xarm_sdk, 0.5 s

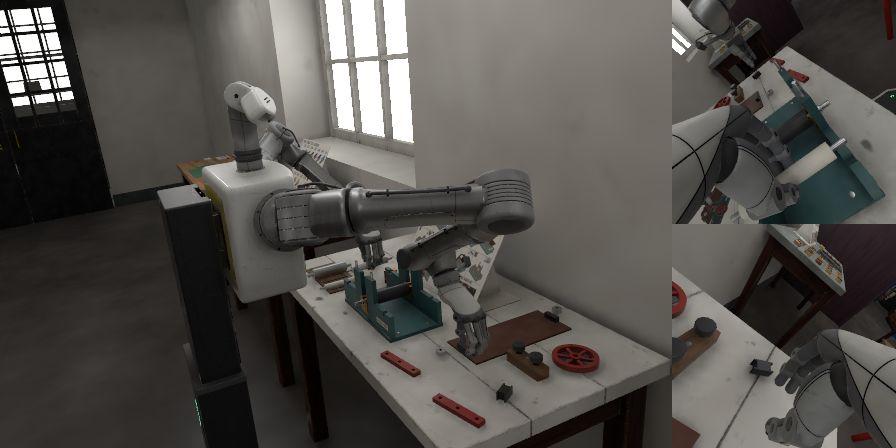R 453 -277 103, -2 -1 -100, 2 -100 0, 38, tips 14 24 134, 25 78 136, 7 77 136, -11 78 132. L 451 265 131, 0 0 -100, 0 100 0, 16, tips 16 -34 134, 24 -66 135, 7 -66 135, -11 -65 131. Base. Camera -208 -1206 794, 34 89 -31, 92 -39 -11
right.set_servo_cartesian([453.0, -276.8, 102.8, 179.7, 1.3, 0.9])
right.set_gripper_position(308)
right.move_thumb(14.2, 23.8, 133.9)
right.move_index(25.0, 77.8, 135.8)
right.move_middle(6.9, 77.4, 135.5)
right.move_ring(-11.0, 78.2, 131.6)
left.set_servo_cartesian([451.3, 265.3, 130.8, 179.8, -0.1, 179.7])
left.set_gripper_position(129)
left.move_thumb(15.9, -33.9, 133.7)
left.move_index(24.0, -65.9, 135.4)
left.move_middle(6.9, -65.9, 135.1)
left.move_ring(-11.0, -65.3, 131.2)
base.move(0.0, 0.0, 0.0)

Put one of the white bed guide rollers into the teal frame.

right.set_servo_cartesian([452.8, -277.0, 102.8, 179.8, 1.3, 0.9])
right.set_gripper_position(309)
right.move_thumb(14.3, 23.4, 134.0)
right.move_middle(6.9, 78.1, 135.5)
left.set_servo_cartesian([450.6, 264.6, 115.5, 180.2, 0.2, 179.3])
left.set_gripper_position(8)
left.move_thumb(18.9, -66.9, 119.6)
left.move_index(22.4, -45.9, 127.4)
left.move_middle(6.3, -54.9, 130.3)
left.move_ring(-11.0, -61.3, 130.0)
base.move(-0.1, 0.0, 0.0)
